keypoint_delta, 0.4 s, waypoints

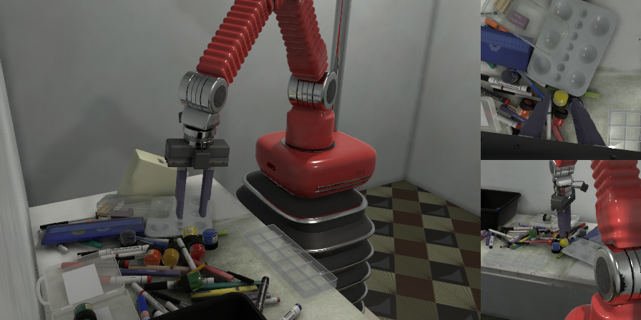R -102 477 851, -12 99 -1, 94 11 32, 41. Camera 561, 1 38 92, 100 -2 0

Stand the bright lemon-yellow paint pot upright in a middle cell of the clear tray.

R495546498498499507498499507
